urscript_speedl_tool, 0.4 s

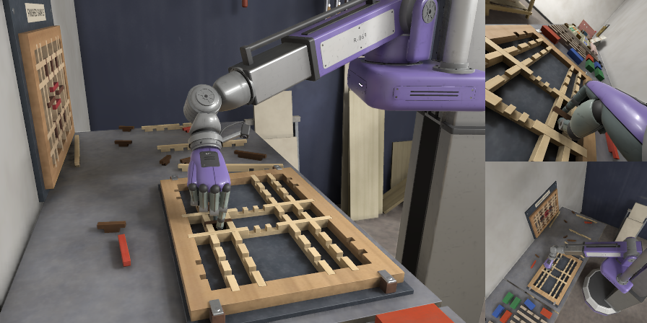R -46 374 707, -1 100 -5, 20 -5 -98, 0, tips 14 38 122, 16 63 122, 7 32 70, -8 29 65, -18 30 57. Base. Camera 1202, 0 34 94, 100 0 0

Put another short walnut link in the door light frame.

speedl(in_tool([-0.110, -0.020, -0.073, 0.02, 0.01, 0.06]), a=5)
rq_move(241)
set_thumb([0.002, -0.019, 0.001])
set_index([-0.001, 0.009, 0.000])
set_middle([0.000, 0.003, 0.017])
set_ring([-0.002, 0.003, 0.017])
set_little([0.001, 0.000, 0.015])
set_base([0.000, 0.000, 0.000])
